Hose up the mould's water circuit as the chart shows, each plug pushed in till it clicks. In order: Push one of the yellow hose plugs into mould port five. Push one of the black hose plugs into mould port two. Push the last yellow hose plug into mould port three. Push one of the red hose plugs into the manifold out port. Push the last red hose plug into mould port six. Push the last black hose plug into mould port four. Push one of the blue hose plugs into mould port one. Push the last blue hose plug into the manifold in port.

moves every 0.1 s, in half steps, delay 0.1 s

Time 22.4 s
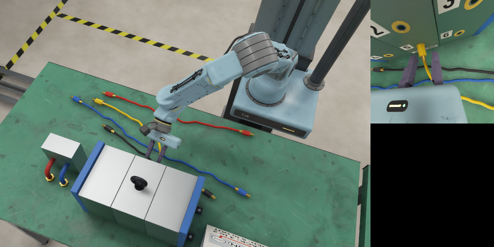C559 R486745363465559428410500544030e556652392

R460484553500554502500
R460488555500556502500
R463494550499556502500
R462500546500556502500
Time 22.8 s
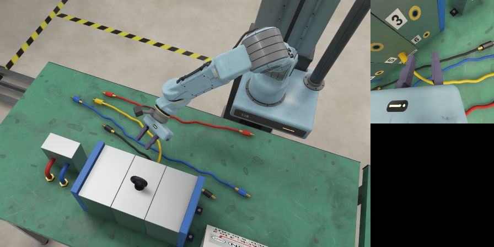C559 R477740376440559446434500575034e561649392

R461506543500556502503
R462510538501554504500
R465516535501554504497
R469518532501556504500
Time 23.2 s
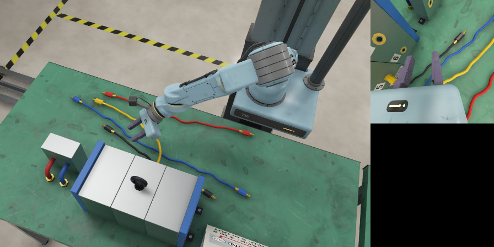C559 R468740387421557479474500597037e565655383

R473518533501556504500
R475520533500554502500
R477520532500554502500
R481520530503554503500
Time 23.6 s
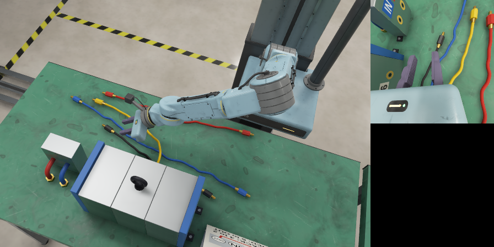C559 R463744394418556509511500599032e568668371

R485518522503546503500
R490516517500536502500
R493512514500528500500
R496508507502518500500
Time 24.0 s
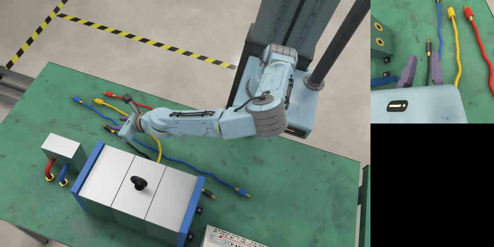C559 R459747400425555538545500589032e567682364

R497504505502510501500
hold
hold
hold
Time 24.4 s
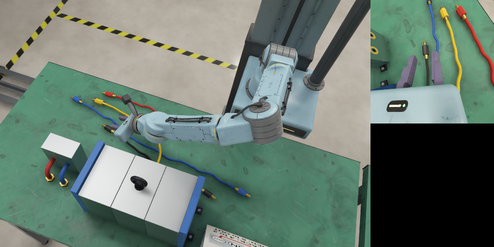C559 R458749402430554547556500583032e566687362

R486512501
R468526506
R459542510500502498500
R459550510
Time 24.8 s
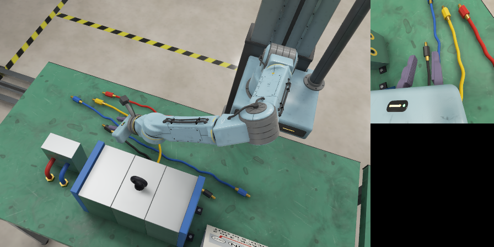C559 R455752402430554547556500583032e562689363

R469552510
R483546504
R492532502
R496522499500500500468
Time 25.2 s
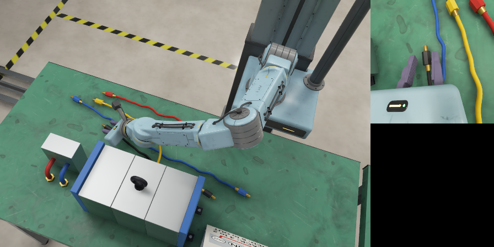C559 R448762404431555548557500582032e554698364

R497510497
R499504494
hold
R500500498
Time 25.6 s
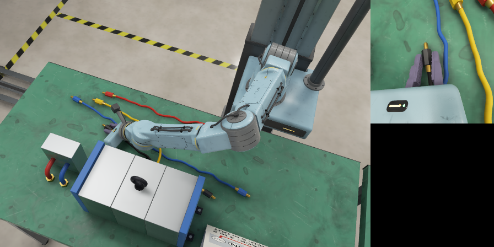C559 R447765403431555548557500582019e553700363

hold
hold
hold
hold
R501480496500490500500
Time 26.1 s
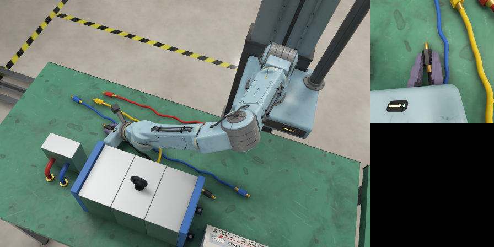C559 R447765403431555548557500582017e553700363

R502458491500480500500
R508444484498468500500
R514444474498458500500
R522448466500454500500
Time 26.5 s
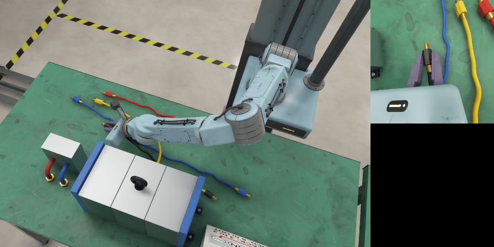C559 R448759402427555540548500588017e556691365

R528456462500454500500
R534460461500454500500e517418537
R538464462500454498500e513420544
R540468461500454498500e511430545
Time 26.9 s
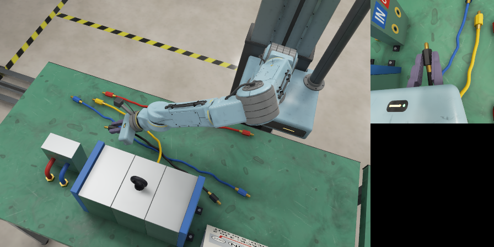C559 R453749394417555513515500599017e561673371

R541472459498452499500e507436546
R542474461498454500500e501440547
R543478465500454500500e497446548
R543482467500454498500
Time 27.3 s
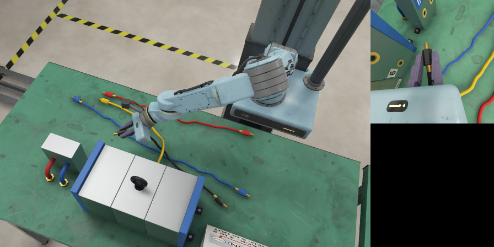C559 R462742386418555483480500598017e563659380

R543484467500452498500
R544486470500452498500
R545490474500454498500
R544492477500454498500
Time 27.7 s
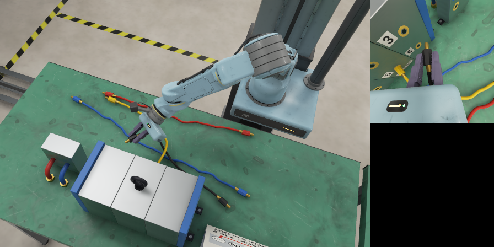C559 R471738378429554456447500585017e562650390

R546494478500452498500
R548496478500454498500
R549498473501456498500
R544498469502460500500
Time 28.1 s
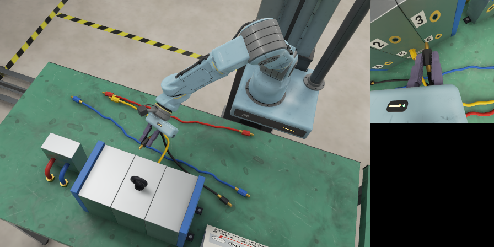C559 R482736372451554432419500558017e559646397

R535500467500468500500
R523502469500478498500
R516504471500486498500
R508502482
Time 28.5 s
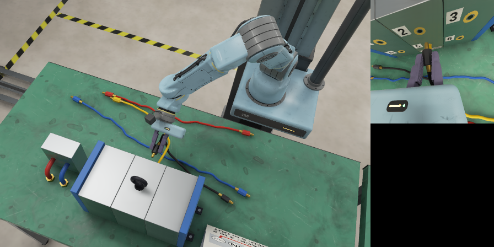C559 R490736365469554422407500537017e558646398

hold
hold
hold
R500500500502500500500
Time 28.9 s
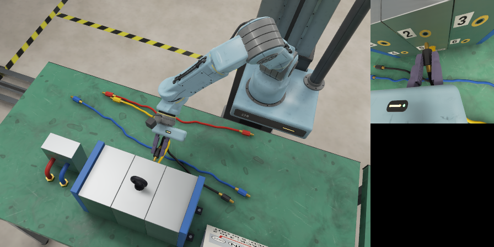C559 R491736362472554421406500534017e558647398

hold
hold
R495500489
R492500475
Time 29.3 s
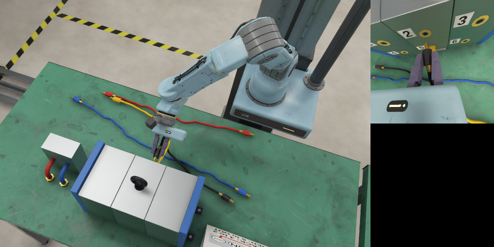C559 R491736362472555421406500534017e558647397

R493502471
R494502477
R493500479
R493500479
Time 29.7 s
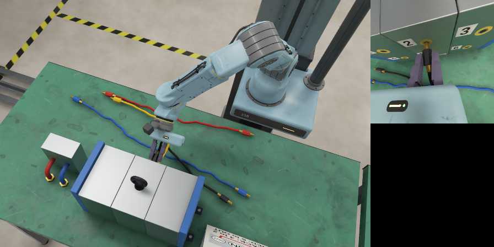C559 R489736357472555421406500534017e558648395

R492500475
R492500475
R492500477
hold
